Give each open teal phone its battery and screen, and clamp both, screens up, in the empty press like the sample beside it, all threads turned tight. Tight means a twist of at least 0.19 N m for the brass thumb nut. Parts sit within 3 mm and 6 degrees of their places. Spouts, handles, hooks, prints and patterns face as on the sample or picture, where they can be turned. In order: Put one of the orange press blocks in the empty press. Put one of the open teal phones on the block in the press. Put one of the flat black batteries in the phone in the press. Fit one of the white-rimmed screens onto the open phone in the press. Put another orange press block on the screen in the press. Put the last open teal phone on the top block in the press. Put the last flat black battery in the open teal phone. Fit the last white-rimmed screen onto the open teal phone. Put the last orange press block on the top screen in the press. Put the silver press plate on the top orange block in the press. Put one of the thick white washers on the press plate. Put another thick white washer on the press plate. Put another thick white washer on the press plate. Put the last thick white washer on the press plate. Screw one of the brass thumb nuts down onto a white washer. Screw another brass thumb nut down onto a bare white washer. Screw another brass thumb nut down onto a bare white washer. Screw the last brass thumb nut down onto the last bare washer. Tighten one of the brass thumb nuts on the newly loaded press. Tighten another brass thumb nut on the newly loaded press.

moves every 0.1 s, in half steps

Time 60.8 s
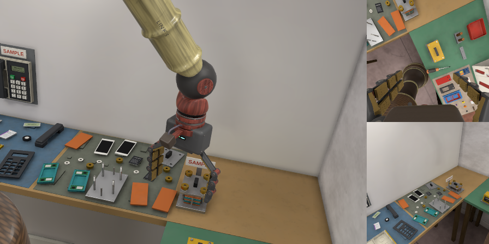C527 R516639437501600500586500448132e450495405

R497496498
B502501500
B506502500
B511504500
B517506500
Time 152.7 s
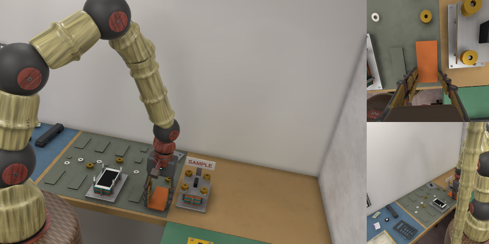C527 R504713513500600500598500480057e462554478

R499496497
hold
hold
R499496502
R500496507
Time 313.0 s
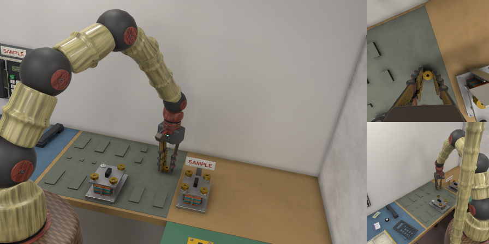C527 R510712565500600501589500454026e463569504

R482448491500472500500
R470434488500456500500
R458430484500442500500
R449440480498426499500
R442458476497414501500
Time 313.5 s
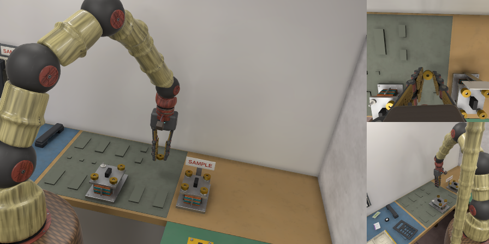C527 R501697561501600501600499497026e454557497

R437476476499406502500
R436488475499402502500
R437494473499402502500
R437496473499402502500
R436496475499402502500
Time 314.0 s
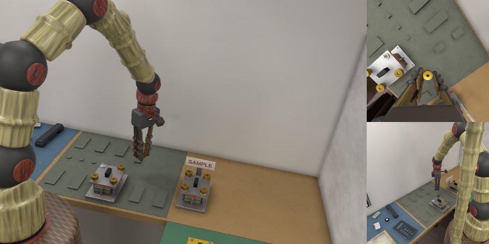C527 R484694555501600500566499576026e445550491

R436496475500402500500
R436496475502402501500
R435498472499402502500
R437498473499402502500
R439498474499402502500
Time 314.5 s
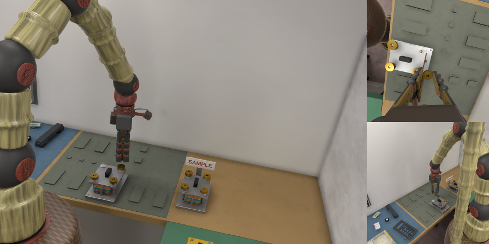C527 R467694549501600500482500598026e436546486

R442496476501408503500
R448496478499418502500
R458496481499432502500
R467496485500448500500
R477498488502464501500
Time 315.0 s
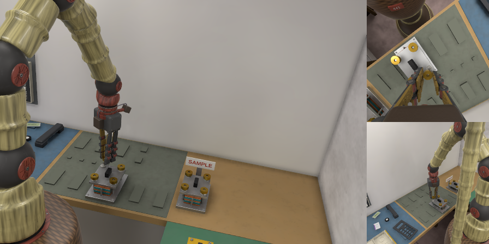C527 R454694544501600500423501564026e430543483

R486498492502478501500
R496496495499490502500
R499496497
hold
hold
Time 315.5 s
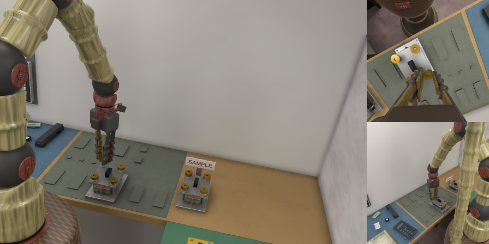C527 R452694543500600500417500556026e429543482

hold
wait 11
R501500498
R501504498
R501508498
R501508498
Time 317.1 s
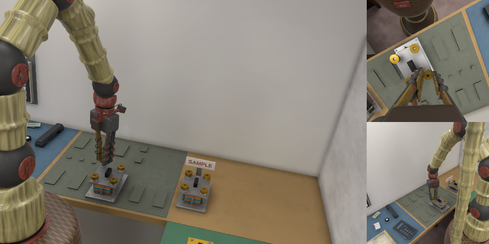C527 R452695544500600500417500556026e429544483

R499510497
R499508497
R499506497
R501502498
hold
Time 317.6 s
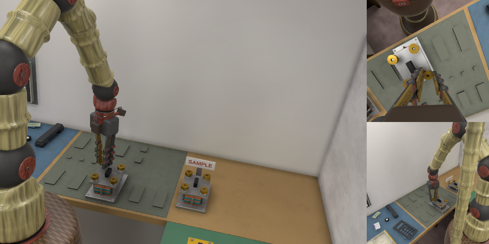C527 R452698543500600500417500556026e430545485

hold
R499498497502522501500
R499498497503550499500
R499498497501580498500
R499496497500600500500
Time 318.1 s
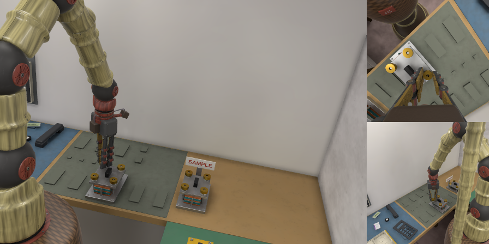C527 R452698543501600501440500580026e430545484

R499498497499610502500
R499498497500614500500
R499498497500614500500
R499498497502614501500
R499498497502614501500
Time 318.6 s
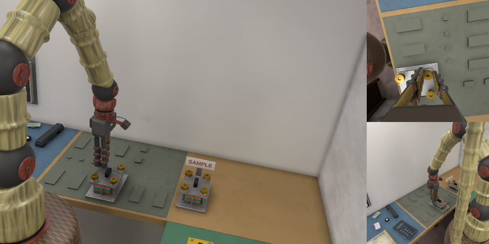C527 R452698543501600500536499593026e430545484

R499496497500614500500
R499496497500614500500
R499496497502614501500
R499496497502614501500
R498496499502614501500
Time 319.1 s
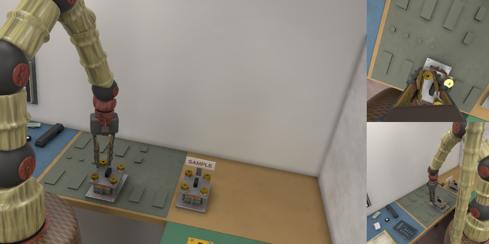C527 R452698543501600500599499516026e430545484

R498496499500612500500
R498496499500612500500
R498496499502614501500
R499496497502614501500
R499496497502614501500
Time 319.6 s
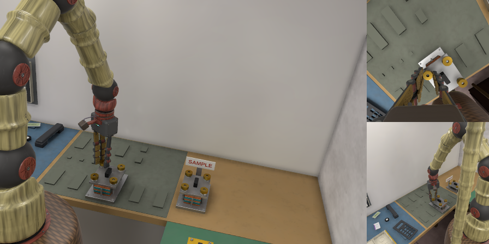C527 R452698543501600500564500423026e430545485

R499496497502614501500
R498498499502614501500
R500498500500612500500
R501496498500612500500
R501496498501614498500
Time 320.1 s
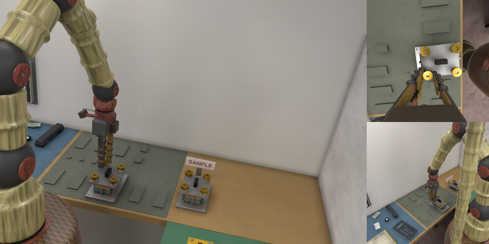C527 R452698543500600500467500405026e430545485

R499496497501614498500
R499496497503614499500
R501496498503614499500
R501498498500610500510
R501498498500590500506
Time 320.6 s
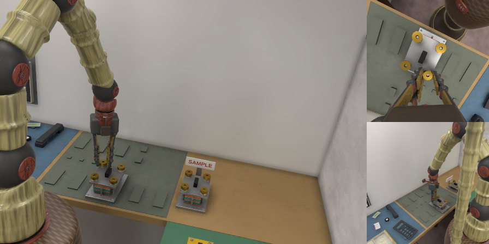C527 R452698543500600500402500479026e430545485

R499498497501562498500
R500498500501512498500
R500496500500464500500
R501496498500424500500
R500496496500400500500
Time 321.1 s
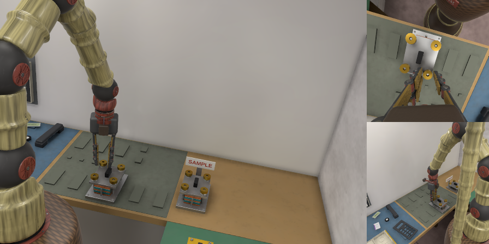C527 R452698544501600500403501478032e430545485

R500498496500388500500
R500498496500386500500
R500498496499386502500
R501496498499386502500
R501496498500388500500
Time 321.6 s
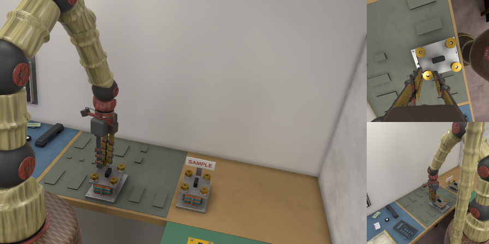C527 R452698543500600500469500405032e430545485

R501496498500388500500
R500496496500386500500
R499498497500386500500
R499498497500388500500
R501498498499388502500
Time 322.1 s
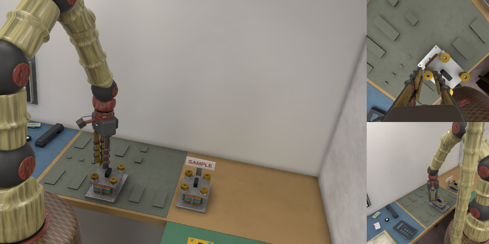C527 R452698543501600500566500425032e430545485

R502496497499386502500
R502496497500386500500
R499496497502386501500
R499498497500388500500
R501498498500388500500
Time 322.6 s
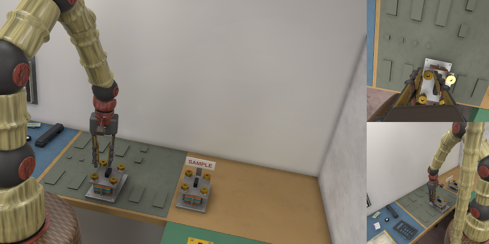C527 R452698543500600500598499518032e430545485

R501498498500386500500
R499496497500386500500
R499496497500386500500
R499496497500388500500
R499498497500388500500
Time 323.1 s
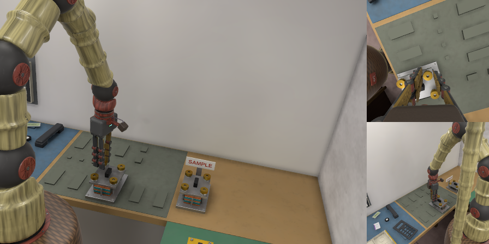C527 R452698543501600500535500594032e430545485

R499498497500386500500
R500496496500386500500
R502496497500388500500
R504496498500392500492
R503498499499410502500
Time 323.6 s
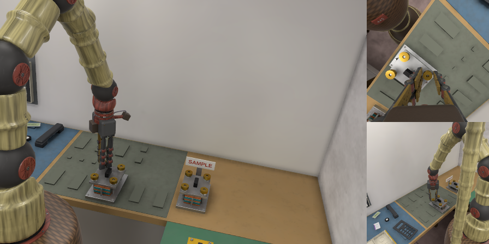C527 R452698543501600500438500579032e430545485

R501498498499434502500
R499498497500464500500
hold
R499496497502498501500
R499496497502500501496
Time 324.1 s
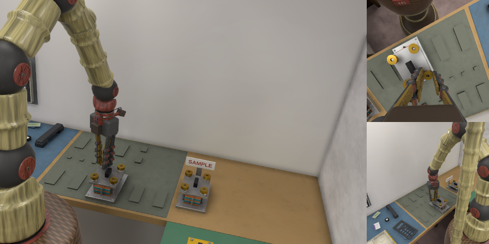C527 R452698543501600500417500555026e430545485

hold
hold
R499496497500524500500
R499496497500550500500
R499496497500580500500
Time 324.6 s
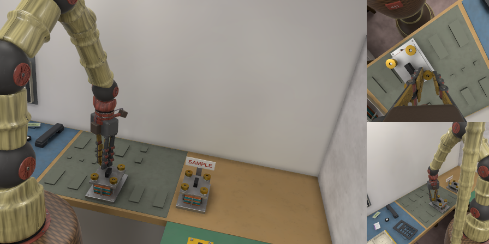C527 R452698543501600500427500569026e430545485

R499496497500602500500
R499496497500612500500
R499496497500614500500
R499496497500614500500
R499496497500614500500
